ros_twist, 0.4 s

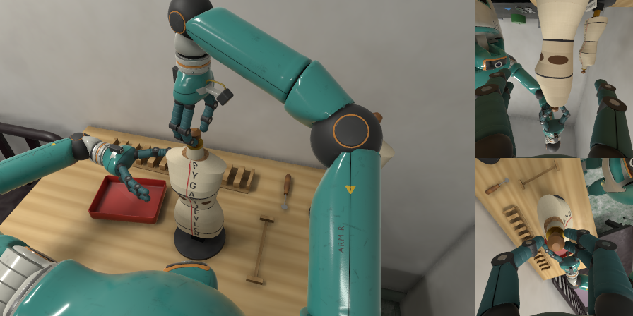R 387 95 400, 0 1 -100, -96 27 1, 30, tips 0 -24 145, 12 23 146, -12 23 147. L 381 195 245, -4 -100 0, 100 -4 1, 126, tips 0 75 145, 12 -74 147, -12 -74 147. Base. Camera -83 -126 834, 69 19 -70, 31 -95 5

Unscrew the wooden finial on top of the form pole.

right_twist: {linear: {x: -0.002, y: -0.001, z: 0.000}, angular: {x: 0.00, y: 0.00, z: -2.15}}
right_gripper: {position: 0.030}
right_thumb: {thumb_x: 0.000, thumb_y: 0.000, thumb_z: 0.000}
right_index: {index_x: 0.000, index_y: 0.000, index_z: 0.000}
right_middle: {middle_x: 0.000, middle_y: 0.000, middle_z: 0.000}
left_twist: {linear: {x: 0.000, y: 0.000, z: 0.000}, angular: {x: 0.00, y: 0.00, z: 0.00}}
left_gripper: {position: 0.126}
left_thumb: {thumb_x: 0.000, thumb_y: 0.000, thumb_z: 0.000}
left_index: {index_x: 0.000, index_y: 0.000, index_z: 0.000}
left_middle: {middle_x: 0.000, middle_y: 0.000, middle_z: 0.000}
cmd_vel: {linear: {x: 0.000, y: 0.000}, angular: {z: 0.000}}
